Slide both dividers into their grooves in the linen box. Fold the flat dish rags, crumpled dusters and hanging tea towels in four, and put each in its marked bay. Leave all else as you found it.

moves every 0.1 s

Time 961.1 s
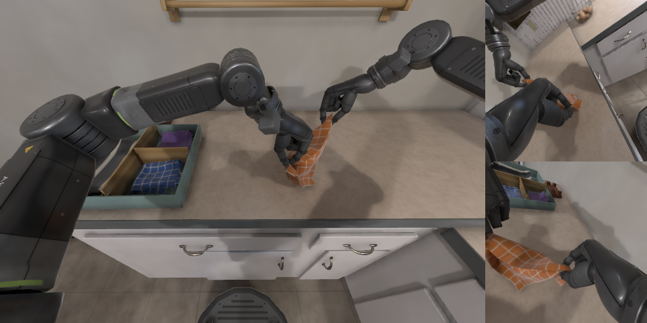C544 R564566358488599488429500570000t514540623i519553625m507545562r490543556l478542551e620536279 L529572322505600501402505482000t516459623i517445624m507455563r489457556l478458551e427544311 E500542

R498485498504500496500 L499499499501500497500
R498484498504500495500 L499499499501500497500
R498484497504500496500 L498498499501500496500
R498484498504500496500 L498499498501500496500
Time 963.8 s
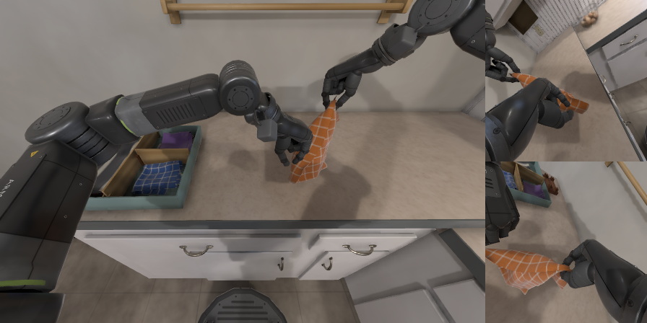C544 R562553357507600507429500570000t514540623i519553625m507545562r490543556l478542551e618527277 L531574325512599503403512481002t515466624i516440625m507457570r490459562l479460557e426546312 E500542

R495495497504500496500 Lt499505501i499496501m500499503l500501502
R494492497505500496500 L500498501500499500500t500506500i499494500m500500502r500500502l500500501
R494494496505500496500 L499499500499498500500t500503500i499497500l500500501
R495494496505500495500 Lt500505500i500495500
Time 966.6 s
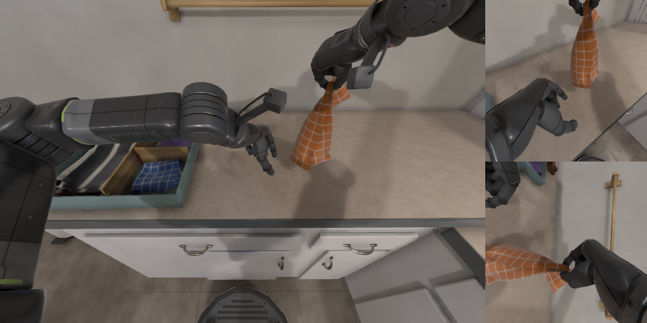C544 R554538353547575547429500570000t514540623i519553625m507545562r490543556l478542551e614515273 L519575324549586487477499403032t515486624i515421625m507456574r490460566l478461559e411543306 E500542

R498497498503500497500 L497503498499485491500
R498497498503500497500e498495498 L497504498500485492500
R498498498503500497500 L499504497500486493500
R498498498503500497500 L500503497500486493500e507502503
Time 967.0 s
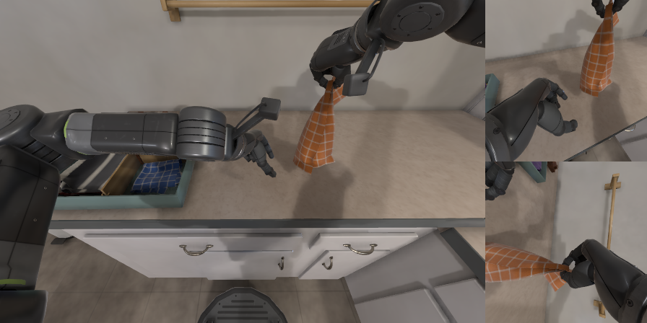C544 R554538353549572549429500571000t514540623i519553625m507545562r490543556l478542551e613514272 L519576324558581496494500400032t515486624i515421625m507456574r490460566l478461559e411546306 E500542

R499498499503500497500 L500503498500486493500
R499497499503500497500 L501504499501485493500
R498498499502500498500 L502505499501485493500
R498498498502500498500t503514495 L503504500502485493500
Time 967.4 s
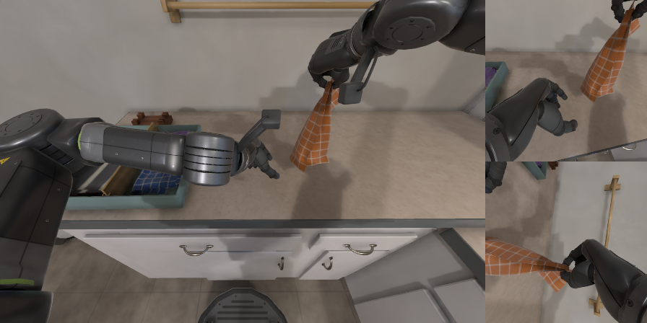C544 R554538353552568552429500571000t514540623i519553625m507545562r490543556l478542551e613513272 L520578325566574510516500401032t515486624i515421625m507456574r490460566l478461559e415549308 E500542

R498498498502500498500 L503504500502486493500
R498498498502500498500 L504505500502485493500
R498497499502500498500 L505505500502485493500e524506508
R499498499502500498500 L506505501502485493500
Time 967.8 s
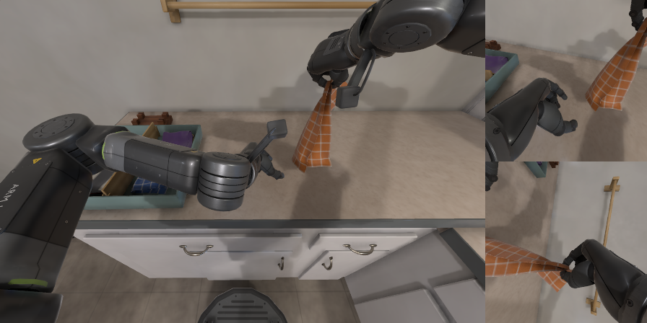C544 R554537353554565554429500571000t514540623i519554625m507545562r490543556l478542551e613513272 L522580326569568526535500406032t515486624i515421625m507456574r490460566l478461559e423552311 E500542

R499498499502500498500 L506505501503485493500
R499499498502500498500 L505505501503486494500
R498498499502500498500 L505504500503487494500
L504504500503489495500
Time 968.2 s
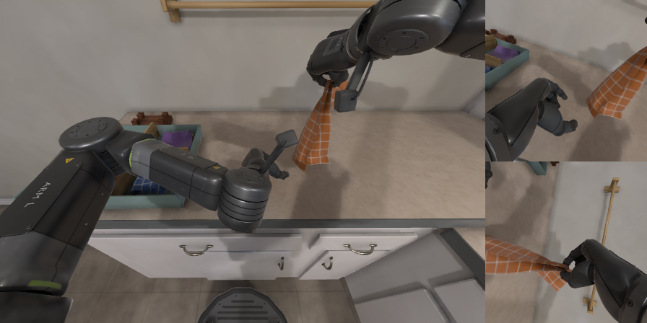C544 R554537353555562555429500570000t514540623i519554625m507545562r490543556l478542551e612513272 L524582327569561539550500413032t515486624i515421625m507456574r490460566l478461559e433555314 E500542

R498499499501500499500 L504503500502492496500
L501501500501495498500
hold
L499499499
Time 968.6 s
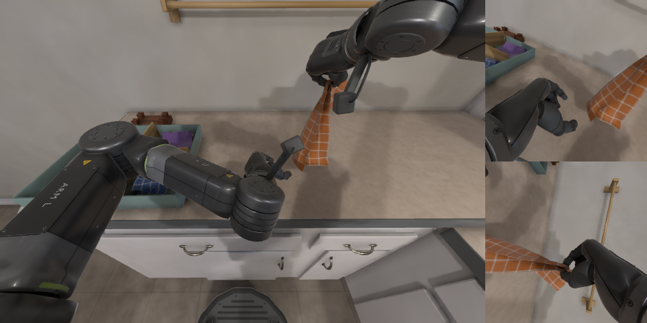C544 R553537353556561556429500570000t514540623i519554625m507545562r490543556l478542551e612512272 L525583328567557547558499419032t515486624i515421625m507456574r490460566l478461559e437557314 E500542

hold
hold
hold
hold
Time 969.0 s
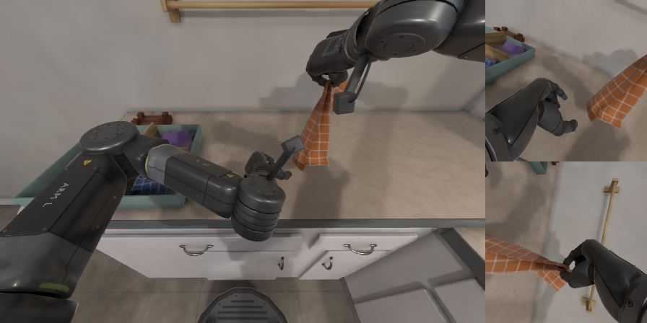C544 R553537353556561556429500570000t514540623i519554625m507545562r490543556l478542551e612512272 L525583328567557547558499419032t515486624i515421625m507456574r490460566l478461559e438557314 E500542

hold
hold
hold
R499497500 L498499499499502502500e496494500
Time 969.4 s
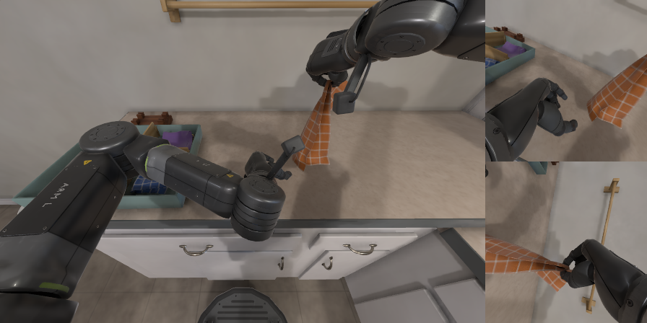C544 R553537353556561556429500571000t514540623i519554625m507545562r490543556l478542551e612512272 L525583328567557547558499419032t515486624i515421625m507456574r490460566l478461559e438557314 E500542

R499495502500501500500 L497500499498505504500t500499500i500501500
R498493503500502500500 L497500499497508507500
R497491504500503500500 L496500499496509509500
R497490506500504501500 L496499500495510511500i500501500
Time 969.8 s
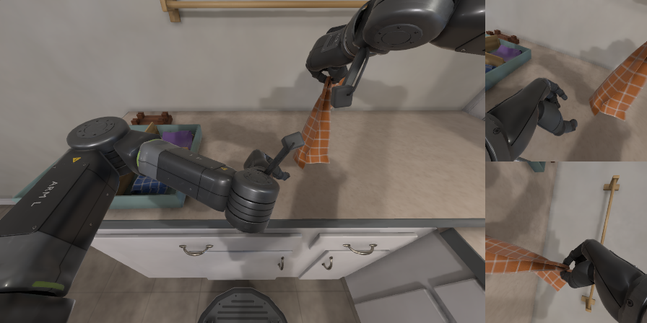C544 R553535354557561555431500572000t514540623i519554625m507545562r490543556l478542551e610511273 L525583327566564539551501414031t515485624i515421625m507456574r490460566l478461559e434554314 E500542

R498490507500504501500 L497499500495511511500
R498491506500504500500 L498499500495512512500t500495500i500505500r500500499
R497491506500504500500 L498500499495512512500t500498500i500502500r501500500
R497490506500504500500 L498499499495512512500t500495500i500505500e493486497
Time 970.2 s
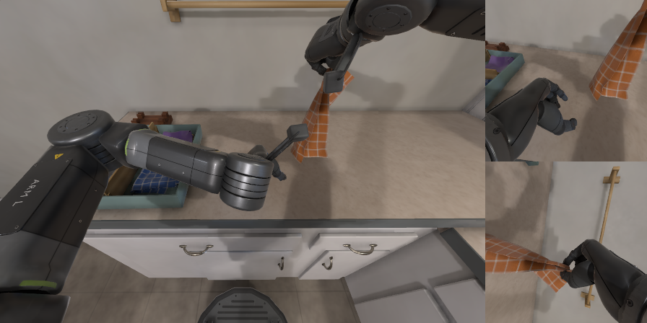C544 R553532357559562551435500576000t514541623i519554625m507545562r490543556l478542551e607509275 L524584327559577525537501407027t515482624i515425625m507456574r490460565l478461559e430551313 E500542

R497491506500504500500 L498499500496511512500t499500500i500501500r500500501
R497491505500504500500 L499499500496511512500t500501500i500499500
R498491505500504500500 L500499500497511512500t500501500i500498500
R498492505500504500500 L500499500497511512500i500499500
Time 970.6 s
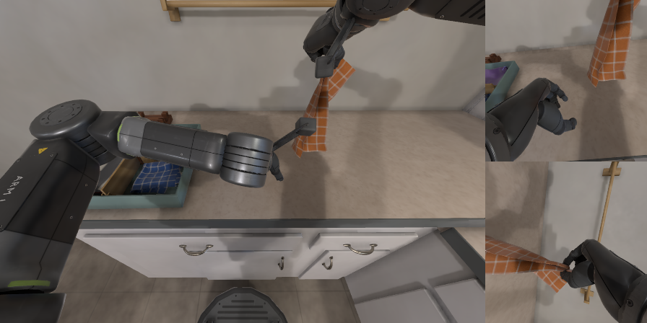C544 R553528359562563548439500579000t514541623i519554625m507545562r490543556l478542551e603507277 L523584327549587512523501403027t515482624i515425625m507456574r490460566l478461559e429546312 E500542

R497493505500504500500 L500499499498511512500t500499500
R497494505500504500500e489493503 L500499499498511512500i500501500
R497495504500504500500 L500498499498511512500i500500501
R497495503500504500500 L501498499499510512500t500495500i500504500r500500499
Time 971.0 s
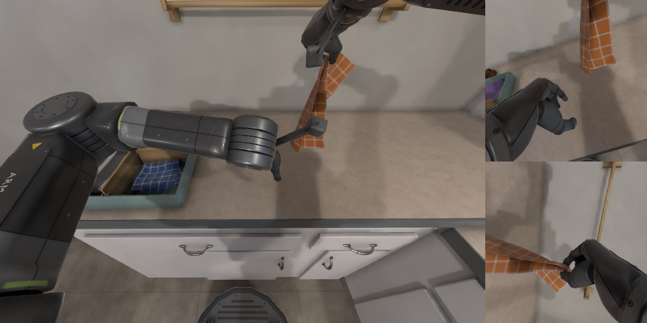C544 R552527362564563544443500582000t514541623i519553625m507545562r490543556l478542551e599505278 L523585327535594503508500400026t515481624i515425625m507456574r490460566l478461559e430542312 E500542

R497495503500505500500 L501498499500510513500t500499500i500501500r500500499
R497496504500505500500 L501499500500510513500r500500499
R497497504500505500500 L502498500500510513500t500502500r500500501e511488499
R497497503500504500500 L503498500501510512500r500500501
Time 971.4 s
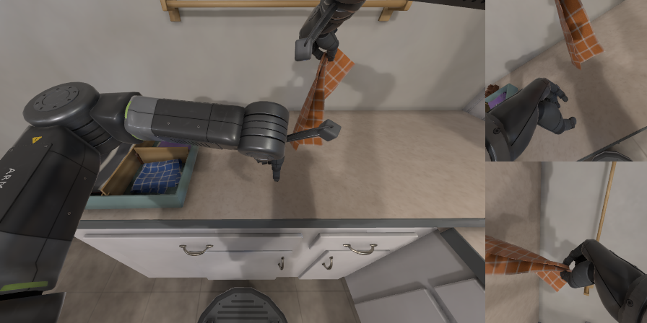C544 R551526363567563539449500586000t514541623i519553625m507545562r490543556l478542551e596503280 L523585327518598499494500400024t515480624i515426625m507456574r490460566l478461559e434538311 E500542

R497496503501504500500 L504497499502510512500
R497496503501505500500 L504498499503511513500
R496497503500505500500 L504497499503511513500
R496497503500505500500 L505497500504510513500
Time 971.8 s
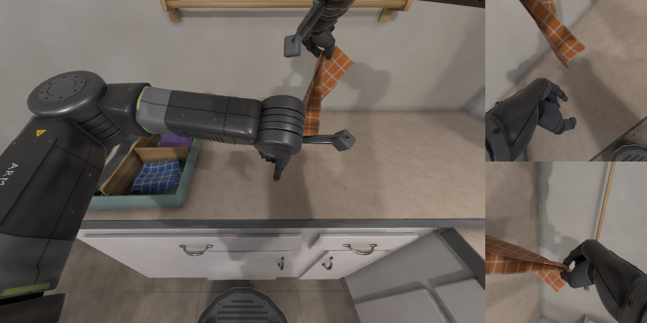C544 R551525365569563535455500589000t514541623i519554625m507545562r490543556l478542551e592502282 L525584327501600501480501402025t515481624i515426625m507456574r490460566l478461559e440534311 E500542

R496497503500505500500 L505497500504510513500
R496497503500505500500 L506497500505511513500
R496498502500505500500 L506497500505511513500
R495498502500505499500 L507497499506511513500e518487495
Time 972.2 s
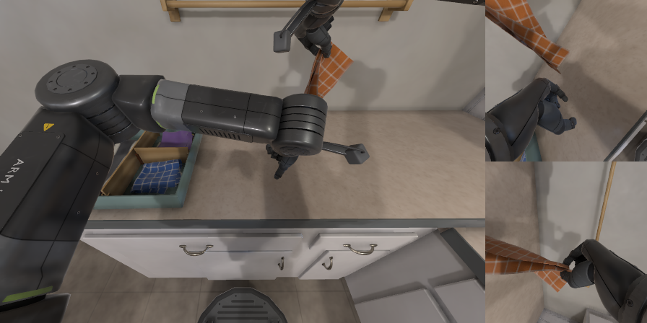C544 R550524366571564531460500592000t514541623i519554625m507545562r490543556l478542551e588502283 L526583328486599506468502405025t515481624i515426625m507456574r490460566l478461559e447531310 E500542

R496497503500505499500 L506496500506511513500
R496497503500505500500 L506496500506511512500
R496498502501505500500 L506496500506511512500
R495498502501505500500 L507496500507510512500e517498497
